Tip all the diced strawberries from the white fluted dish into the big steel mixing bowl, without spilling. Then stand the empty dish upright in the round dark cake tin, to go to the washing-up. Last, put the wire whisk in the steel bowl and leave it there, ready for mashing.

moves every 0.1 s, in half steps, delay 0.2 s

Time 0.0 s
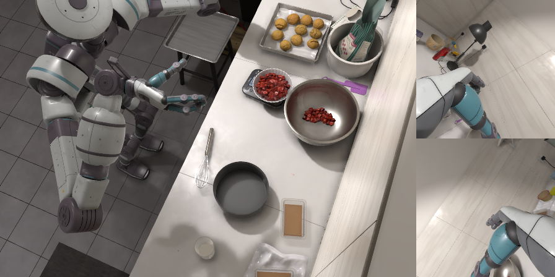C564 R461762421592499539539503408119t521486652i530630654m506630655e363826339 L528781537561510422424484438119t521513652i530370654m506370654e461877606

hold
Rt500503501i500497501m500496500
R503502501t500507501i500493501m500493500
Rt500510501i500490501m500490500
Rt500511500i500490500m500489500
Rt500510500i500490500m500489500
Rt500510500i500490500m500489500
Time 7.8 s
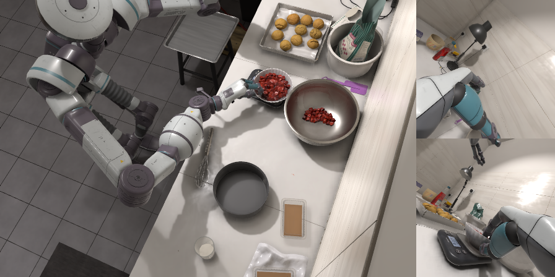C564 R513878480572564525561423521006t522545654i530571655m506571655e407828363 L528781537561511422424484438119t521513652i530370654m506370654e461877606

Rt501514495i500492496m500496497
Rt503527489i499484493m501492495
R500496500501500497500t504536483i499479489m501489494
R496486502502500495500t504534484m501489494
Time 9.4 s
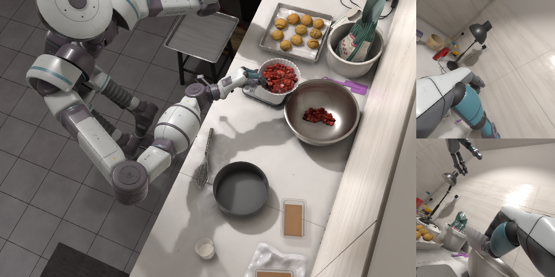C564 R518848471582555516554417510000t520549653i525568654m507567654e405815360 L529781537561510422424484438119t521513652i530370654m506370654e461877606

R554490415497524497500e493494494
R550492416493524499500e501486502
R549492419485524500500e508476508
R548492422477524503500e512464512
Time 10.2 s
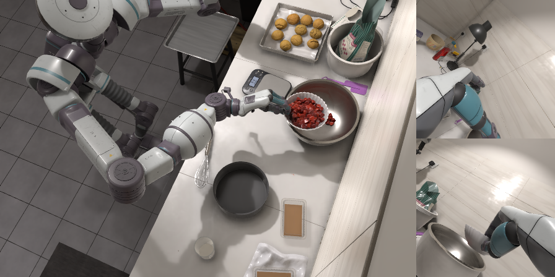C564 R539846436580557480559420506000t520549653i525568654m507568654e406805362 L529781536562511422424484438119t521513652i530370654m506370654e461877606

R516496473486510502500e512488512
hold
hold
hold
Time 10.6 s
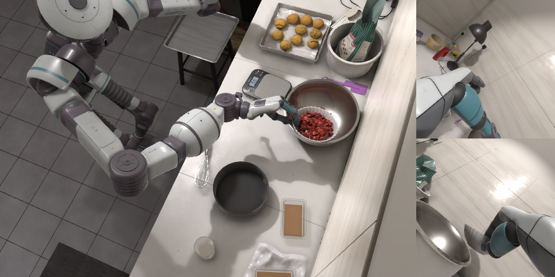C564 R545845427575557466563423510000t520549653i525568654m507568655e408801365 L529781536562511422424484438119t521513652i530370654m506370654e461877606

hold
hold
hold
hold
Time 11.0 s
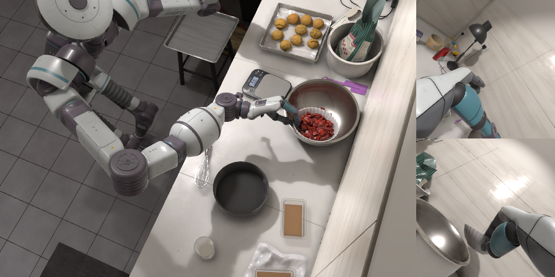C564 R545845427575557465563423511000t520549653i525568654m507568655e408801365 L529781537561511422424484438119t521513652i530370654m506370654e461877606

hold
hold
hold
hold
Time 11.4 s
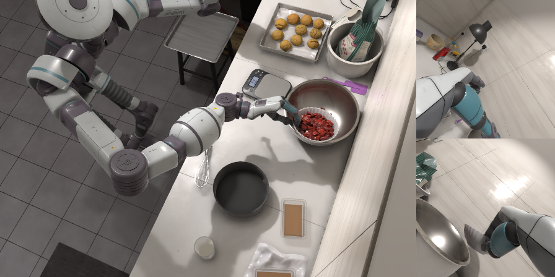C564 R545845427575557465563423511000t520549653i525568654m507568655e408801365 L529781537561511422424484438119t521513652i530370654m506370654e461877606

hold
hold
hold
hold
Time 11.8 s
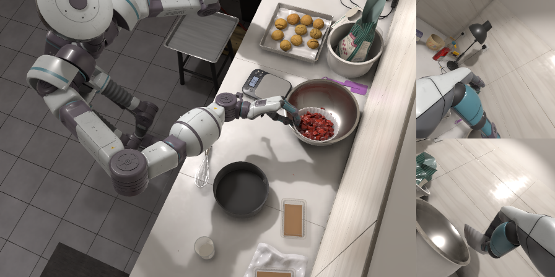C564 R545845427575557465563423511000t520549653i525568654m507568655e408801365 L529781537561511422424484438119t521513652i530370654m506370654e461877606

hold
hold
hold
hold
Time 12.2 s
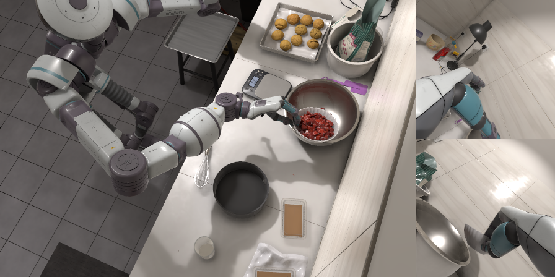C564 R545845427575557465563423511000t520549653i525568654m507568655e408801365 L529781537561511422424484438119t521513652i530370654m506370654e461877606

hold
hold
hold
hold
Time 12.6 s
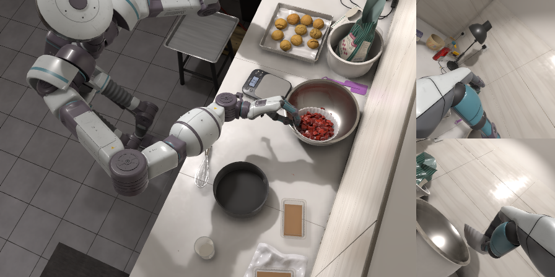C564 R545845427575557465563423511000t520549653i525568654m507568655e408801365 L529781537561511422424484438119t521513652i530370654m506370654e461877606

hold
hold
R500498500497500497500
R501496502491500500500
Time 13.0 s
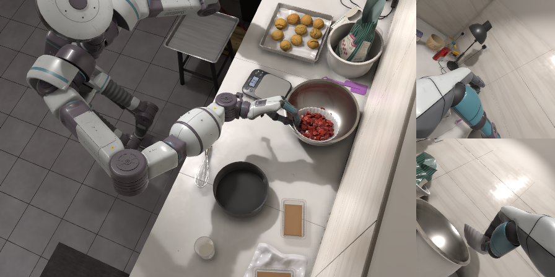C564 R545845427575557465563423511000t520549653i525568654m507568655e408801365 L529781537561511422424484438119t521513652i530370654m506370654e461877606

R500494504485500505500
R501488508475500509500e510458517
R503486512468500512500e517444529
R504486514464500514500
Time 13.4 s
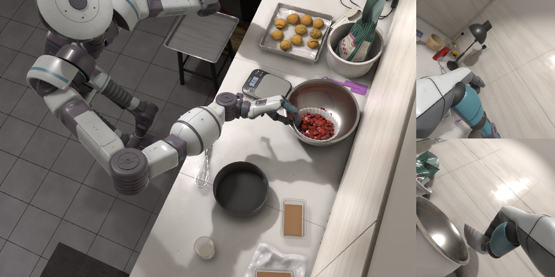C564 R545845427574556462565425515000t520549653i525568654m507568655e409800366 L529781536561511422424484438119t521513652i530370654m506370654e461877606

R507488515463500514500
R508486514463500514500
R512488517464500514500e525446546
R513492518464502514500
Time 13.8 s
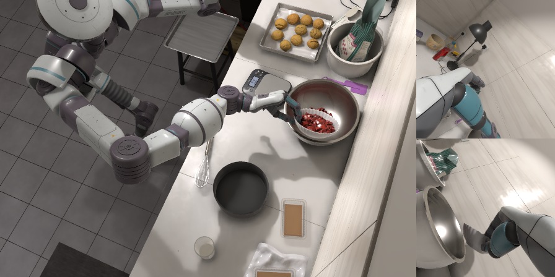C564 R546843429568553449571437531000t520549653i525568654m507569655e413789372 L529781537562511422424484438119t521513652i530370654m506370654e461877606

R515490519464502514500
R516492521464500514500e526458554
R515494519466500513500
R515490519470500511500e520478539
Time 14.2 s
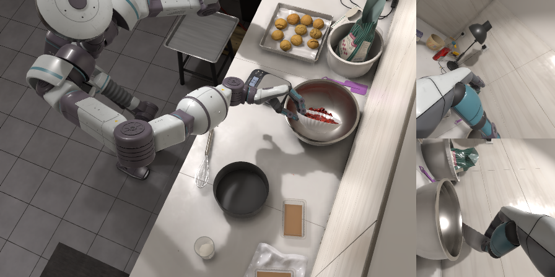C564 R548841432563545437577455544000t520549653i525567654m507570655e418780381 L529781537562511422424484438119t521513652i530370654m506370654e461877606

R513490520472500510500e518498527
R514488518474500510500e519498529
R514490518475500509500e518502525
R513490518475500509500e517510519
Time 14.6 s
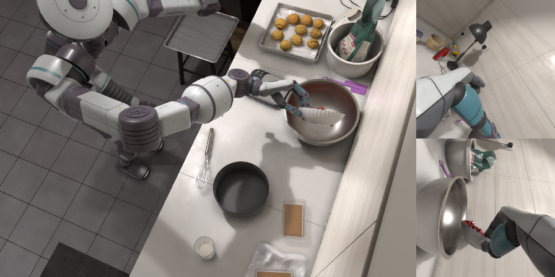C564 R551840435559536428581473553000t519549653i525566653m507571656e422775390 L529781537562511422424484438119t521513652i530370654m506370654e461877606

R513494518475500509500e519524513
R513492520475500509500e520524515
R515494519475500509500e519528513
R513494520475500509500e520528515
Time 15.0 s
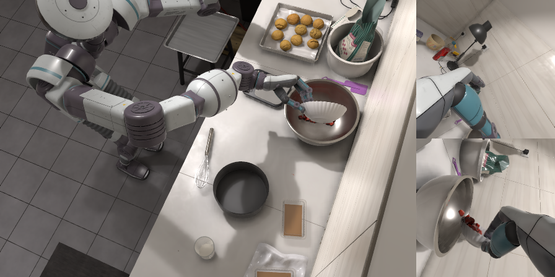C564 R554838439557527422582489556000t519549653i525565653m507571656e426776394 L529781537562511422424484438119t521513652i530370654m506370654e461877606

R513498518475500509500t507534484i503480491e522528519
R512498521477500508500e520524520
R511498519475500509500e518512525
R510500522475500509500
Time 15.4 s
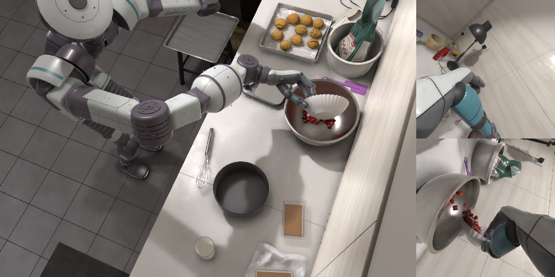C564 R557837443555517418582506556000t520549653i532564653m507571656e431783398 L529781536562511422424484438119t521513652i530370654m506370654e461877606

R510500522475500509500
R508502523475500509500e519508533
R507504521475500509500e518518525
R508508518475500509500t507535484i493482491e518520525
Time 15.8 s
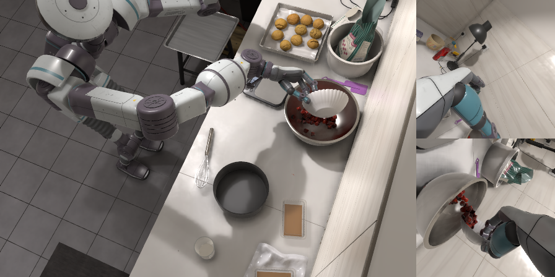C564 R559837446554508416582520554000t520548653i536562653m508571656e434783404 L529781536562511422424484438119t521513652i530370654m506370654e461877606

R508504518475500509500e515502533
R506508519475500509500t509536483e515496539
R507508521475500509500i500483492e516512532
R507508521475500509500e516528521
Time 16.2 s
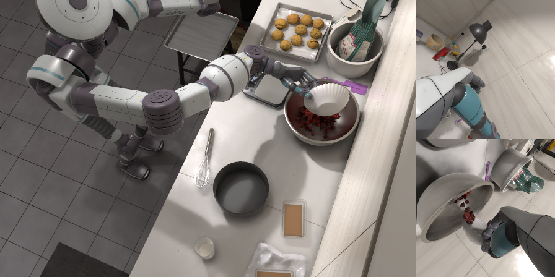C564 R561838450554496416579536549000t517549652i528563653m507570655e438785412 L529781536562511422424484438119t521513652i530370654m506370654e461877606

R508510518476500511500
R506508513482500508500t514535484i503484493
R504504509487500506500
R501502506
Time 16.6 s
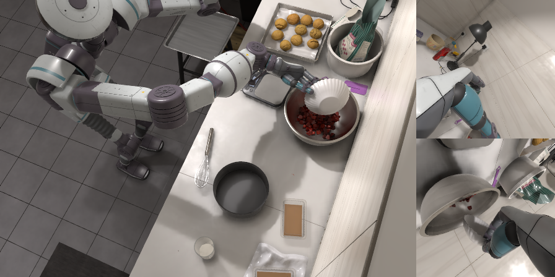C564 R562839454555487417577548543000t516549652i526564653m507570655e440788415 L529781537562511422424484438119t521513652i530370654m506370654e461877606

Ri501482492
hold
hold
Rt514536483i504483492m500487494
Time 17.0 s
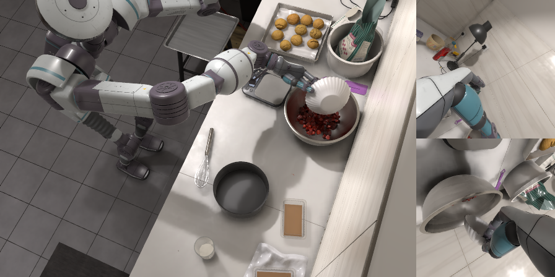C564 R563840455555484418575552540000t517549652i527564653m507569655e441788418 L528781537562510422424484438119t521513652i530370654m506370654e461877606

hold
R498496496503500497500t514535483i501481491
R496492491509500496500i496478489
R493486484520500491500
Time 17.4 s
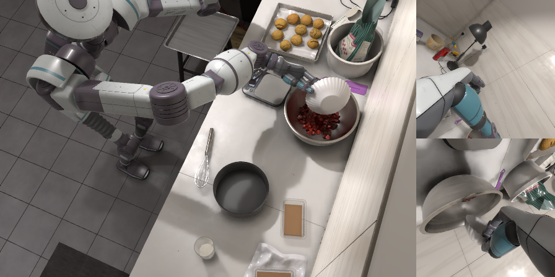C564 R563840455555484418575552540000t520549653i534564653m507570655e441788417 L529781537561510422424484438119t521513652i530370654m506370654e461877606

R489480476529500487500
R487478471535500485500i499480490
R486478469536500482500e476506441
R484480470536500482500e474506442
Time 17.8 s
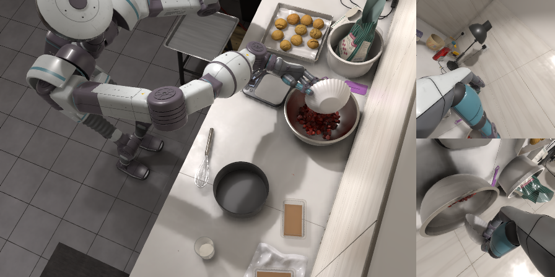C564 R562838453554491416578543546000t519549653i529564653m507570655e439789412 L529781537561510422423484438119t521513652i530370654m506370654e461877606

R485480472536500482500t514535483i502482491e471508441
R483484471537500484500
R482482469537500484500i500481491
R476486467537502484500i496477488
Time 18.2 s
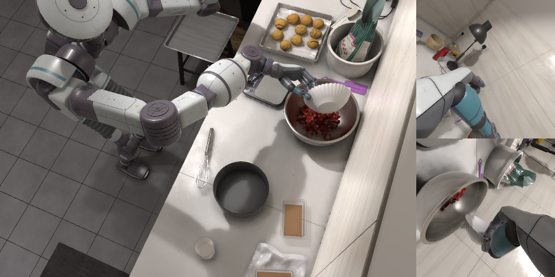C564 R559834447554507416581521554000t519549653i528564653m507569655e434790400 L529781537561510422423484438119t521513652i530370654m506370654e461877606

R471488465537502484500i494476487e463522437
R462494460537504484500e457522434
R454494455537504486500i498478489
R444500448538506487500i499480490
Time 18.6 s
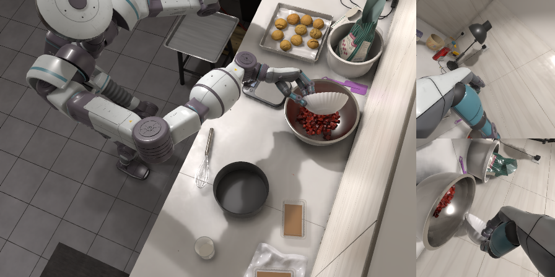C564 R554832440555523420583498556000t521549653i531564653m507570655e427795387 L529781536561510422423484438119t521513652i530370654m506370654e461877606

R435504442537508490500e438530425
R426508437537510490500i498479489e432528425
R421508436538510492500i496477488
R421510435538510492500
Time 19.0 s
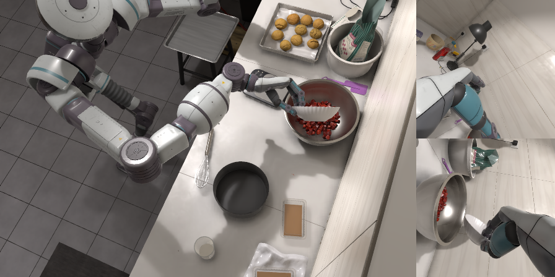C564 R543833430555539426584476549000t522549653i533564653m507570655e416800372 L529781537561510422423484438119t521513652i530370654m506370654e461877606

R420510433538510492500e410536426
R419512431538510492500i499478489e406532432
R417514432539510494500e402534436
R418514434539510494500i500479490e397534441
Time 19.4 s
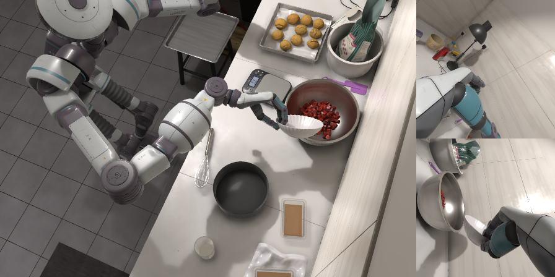C564 R528835418553555436585460536000t521549653i530565653m507570655e400807357 L529781537561510422423484438119t521513652i530370654m506370654e461877606

R418520434539510494500t513535483i501480491m500488494e393534447
R419522431538510492500e387532452
R417526432538510492500e379534455
R416530430539510494500i498476488e379532464
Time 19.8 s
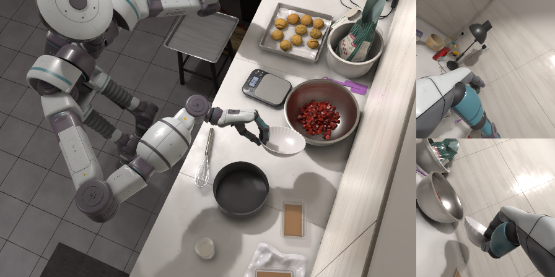C564 R511839405552569449584449518000t520549652i528566654m507569655e379814345 L528781537561510422423484438119t521513652i530370654m506370654e461877606

R417530432539510494500i498475487e375526470
R419532431539510494500e369520475
R417532432538510492500
R427532440534508493500i501477489
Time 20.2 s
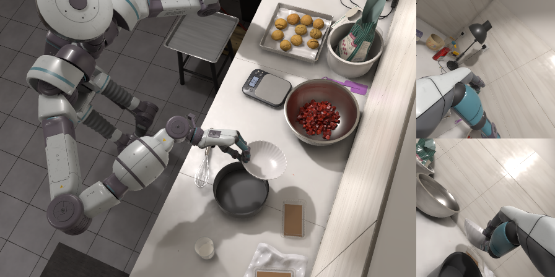C564 R493846390553578468582443495000t521549652i529566654m507569655e348821336 L529781536561510422423484438119t521513652i530370654m506370654e461877606

R446524456526506495500
R469512474514504498500
R489504490505502498500i502478490
R499500498
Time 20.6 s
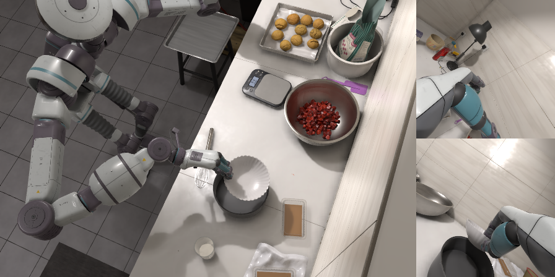C564 R480852380555582483579442478000t520550652i526567654m506568655e329823335 L528781536561510422423484438119t521513652i530370654m506370654e461877606

R500500500500500500500i501476488m500490495
Rt509534484i496473486
hold
R501502502i499474487
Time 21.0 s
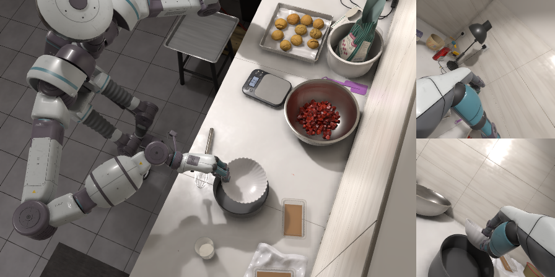C564 R479852379555582484579443477000t523549653i532567655m507568655e328823335 L529781536561511422423484438119t521513652i530370654m506370654e461877606

R503516501502500504500
R502532499501498508500
R503554497505496515500e509502500
R503568497506496519500e513502501
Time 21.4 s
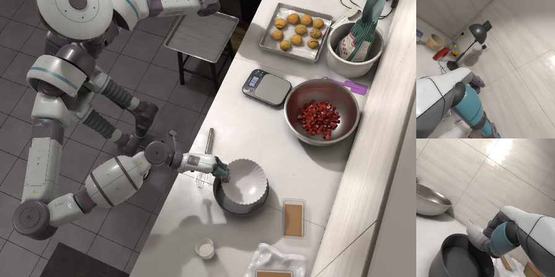C564 R479853379554583484579444477000t522550652i530567654m506568655e329823335 L528781537562510422424484438119t521513652i530370654m506370654e461877606

R503568497506496519500e518498501
R502558499504498520500e520502500
R504542498505498522500
R504532500506500524500
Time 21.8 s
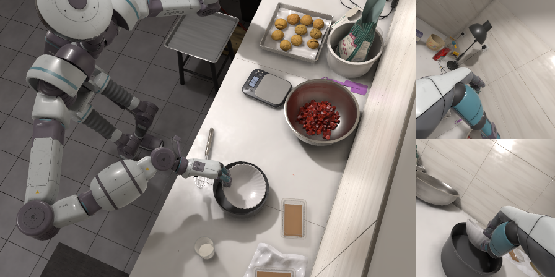C564 R479866379544589488586454477000t522550652i529567654m506568655e331824335 L528781536562511422424484438119t521513652i530370654m506370654e461877606

R505524498507500525500
R506520499507500525500
R505518498506500528500
R505518498506500528500
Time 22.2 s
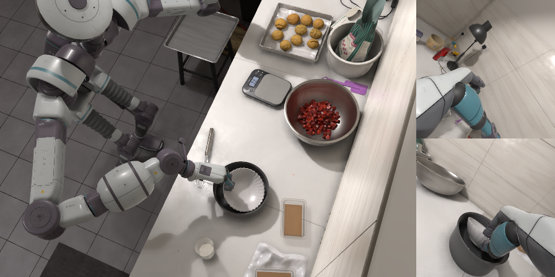C564 R479874379529595492592470476000t522549652i529567654m506567655e337823335 L528781537562511422424484438119t521513652i530370654m506370654e461877606

R506514499505500522500
R504510498505502515500t508536483i500476488m501492496
hold
hold
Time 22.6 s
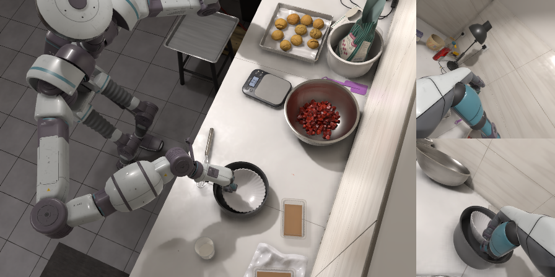C564 R480877379513599496596487476000t523548653i529565654m506567654e344822335 L528781537562511422424484438119t521513652i530370654m506370654e461877606

R499504498501500502500i501479490m500493497
hold
hold
R502502499t504519493i500489495m500496498
R504502498t499500500i499500500m500499500
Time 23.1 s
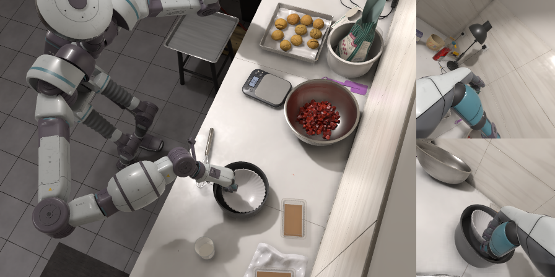C564 R480878379509600497596490475000t522547653i529565654m507567654e345821335 L528781537561510422424484438119t521513652i530370654m506370654e461877606

Rt500499500m500501500
Ri499501500
Rt501501499i500501500m500502500
R500498500t501501499i500502500m500502500
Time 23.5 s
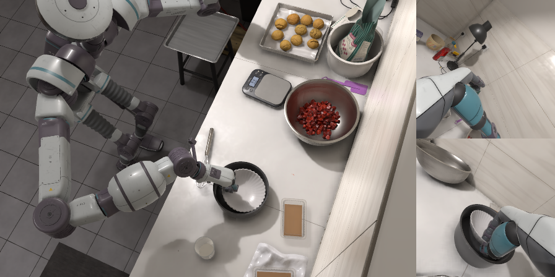C564 R480878379509600498596491475002t522544654i528566654m507567654e346821336 L528781537561511422424484438119t521513652i530370654m506370654e461877606

R498494501501500502500t500497499i500506500m500506500e502486499
R498488501t500495499i501509500m500509500e503488501
R496476500t499495500i501507501m500506501e498490501
R494466501499500498500t499497500e493490499
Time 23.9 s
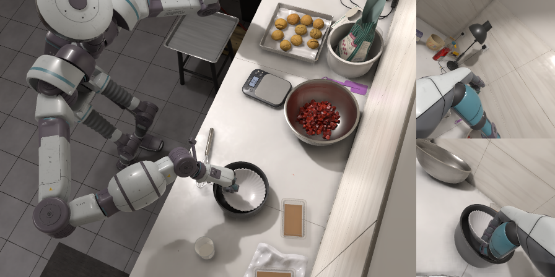C564 R480877379508600498596492475011t522541653i528572654m506574654e346820335 L529781536561511422424484438119t521513652i530370654m506370654e461877606

R487460501498500495500i501501501e481490497
R486448504496500486500i501500500m499499500e470490496
R480436504494500476500t500501500e453490497
R472440506492500473500e444498497
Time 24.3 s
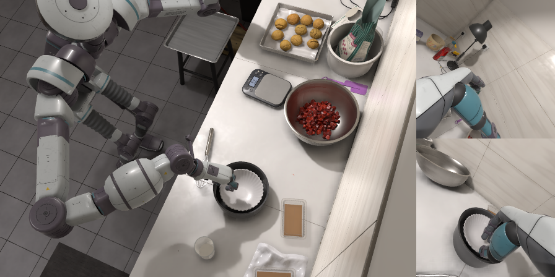C564 R478868379513599497596487475017t521538653i529576655m506576655e342818335 L529780537562510422423484438119t521514652i530370654m506370654e461876606

R476444504493500475500t500502500
R480470504497500484500
R493484503499500492500
hold
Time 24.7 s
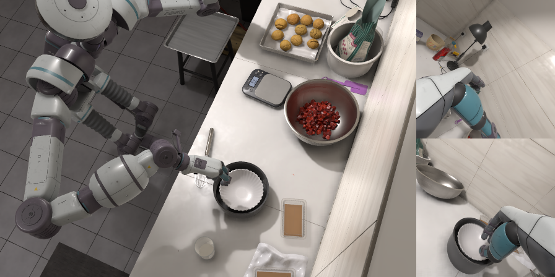C564 R474859380527596492593471476015t521540653i530575655m505576655e334817335 L528781537561510422423484438119t521514652i530370654m506370654e461877606

hold
hold
hold
Rt500498501i500503501m500499499
Rt500487503i499516504m501492493
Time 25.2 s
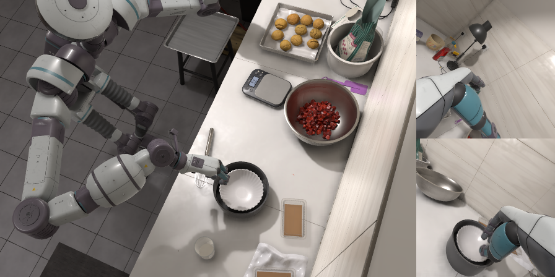C564 R474857380529595492592469476015t521540653i530575655m505576655e332817334 L528781536561510422423484438119t521514652i530370654m506370654e461877606

Rt500469503i496535503m502478470
Rt500459500i494542499m502479452
R500500500t500460496i493537494m502490452
Rt500474496m501499473
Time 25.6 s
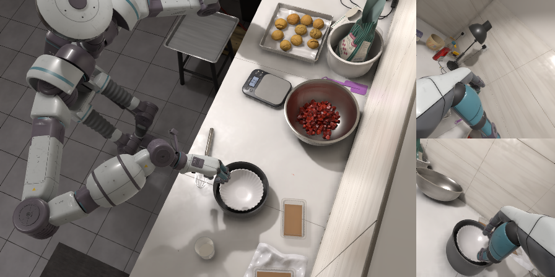C564 R474857380529595492592470476039t521520656i527601659m507558634e332817334 L528781536561511422423484438119t521514652i530370654m506370654e461877606

Rm501500490
Rm500501495
Ri500503499
Rt500499500
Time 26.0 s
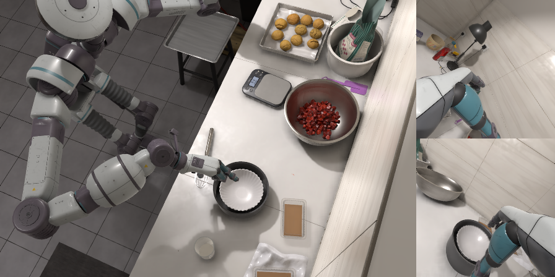C564 R474857380529595492592470476082t521487652i522627654m509553597e332817334 L528781537561511422424484438119t521513652i530370654m506370654e461877606

Rm500500499
hold
R501500502t501501501i500498501
R497502512495500502500t500504501i499495501
R495502528487500506500t500508501i499492501
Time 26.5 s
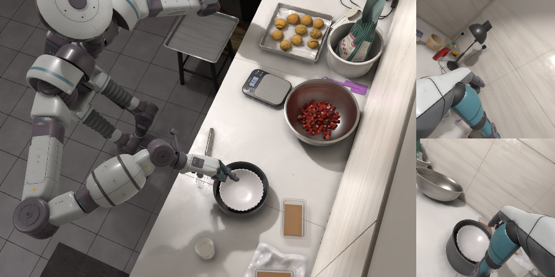C564 R474857380529595492592470476085t521486652i522628653m508554593e332817334 L528781537561511422424484438119t521514652i530370654m506370654e461877606

R490504552479502512500t500511501i500491500
R489504568472502517500t500512501i500490500e584484506
R487506578470502520500i500490500e604480513
R487506578468502521500i500490500e613478518
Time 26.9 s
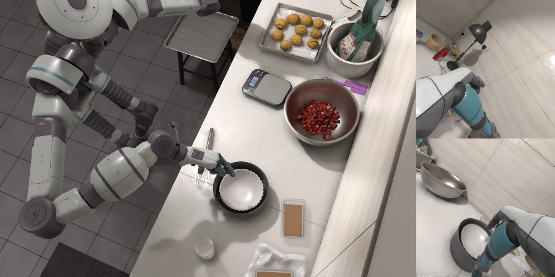C564 R472858387525595483593472478071t521495653i521618654m508554593e337817335 L528781536562511422424484438119t521514652i530370654m506370654e461877606

R484512577468504521500t500502498i500489500e620482523
R485516579468504521500t500505499i500489500e628480531
R487526578468504521500t500508499i500489500e634488541
R487532578468502521500t500510500i501489500e634488550
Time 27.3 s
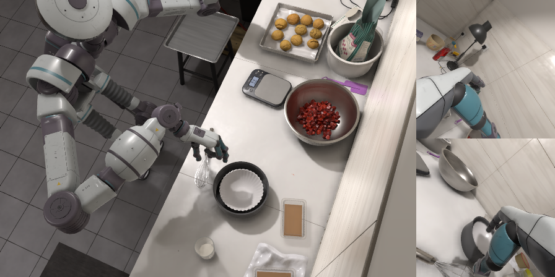C564 R469860401512592462596480481056t521503653i521604654m508554593e358813338 L528781537562511422424484438119t521513652i530370654m506370654e461877606

R486544576468502521500t500511500i500495500e633496557
R485550575470502520500t500511500i500495500e630498567
R485556566471504519500t500511500i500496500e626484576
R489556555473504518500t500501500i500498500e612464575
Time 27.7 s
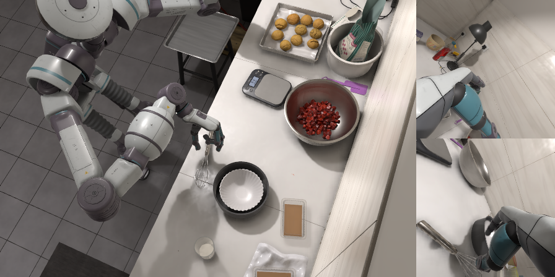C564 R465867415500583444598489483038t521515653i522594654m508554593e383812347 L528781537562511422424484438119t521514652i530370654m506370654e461877606

R490560537477502517500t501510499i502487498m500500498e592450573
R493560523482502513500t500501500i500499500m500501500e576450567 Le500500500
R495550509486502508500t500504500m500500501e552460549
R495540502492500506500m500500501e530484528
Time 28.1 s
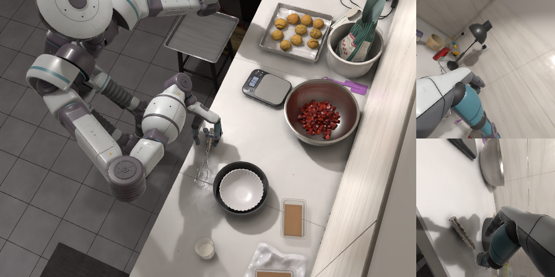C564 R463878424489571430598498483025t522524653i523585654m508554592e405806361 L529781537562511422424484438119t521513652i530370654m506370654e461877606

R501514497497500503500e512484512
hold
hold
hold
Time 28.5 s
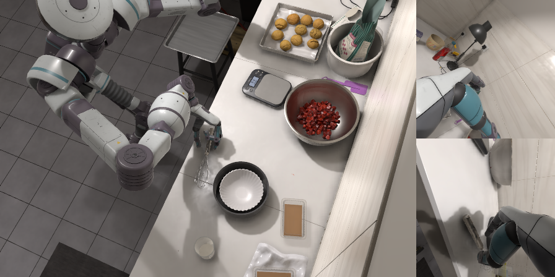C564 R462885425487566426598500482026t522525653i522590654m508554593e413801369 L529781537561511422424484438119t521514652i530370654m506370654e461877606

hold
R500502500
R497506499e502494504
R496510500e506486508
R497512499e508480512 Le496500500
